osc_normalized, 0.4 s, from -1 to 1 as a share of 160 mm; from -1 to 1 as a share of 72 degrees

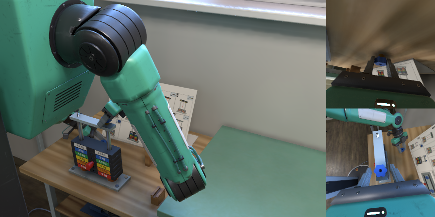R 397 50 285, -1 61 -79, 100 3 2, 56. L 570 225 20, 32 -56 -77, 87 50 0, 35. Base. Camera -443 -647 920, 77 42 -48, 48 -88 -1

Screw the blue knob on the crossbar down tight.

[-0.001, 0.005, -0.020, -0.162, -0.042, 0.118, -0.02, 0.000, 0.000, 0.000, 0.000, 0.000, 0.000, 0.99, 0.000, 0.000, 0.000]
